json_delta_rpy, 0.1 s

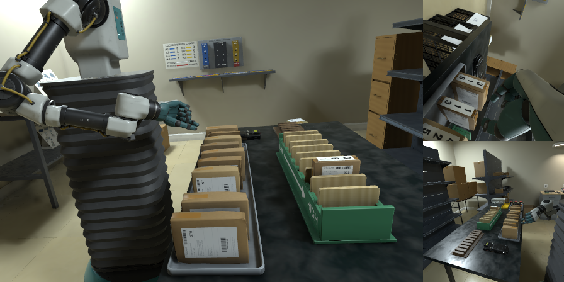R 320 -206 869, 89 -8 -45, 9 100 0, 18, tips 15 24 124, 15 70 126, 7 44 74, -10 40 66, -21 39 60. Base. Camera 385 -1077 1093, -1 95 -31, 100 -1 -9

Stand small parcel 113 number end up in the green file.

{"arm": {"position": {"x": -0.1, "y": -0.1, "z": -10.8}, "rotation": {"roll": 0.1, "pitch": 1.3, "yaw": -0.3}, "grip": 0.18}}
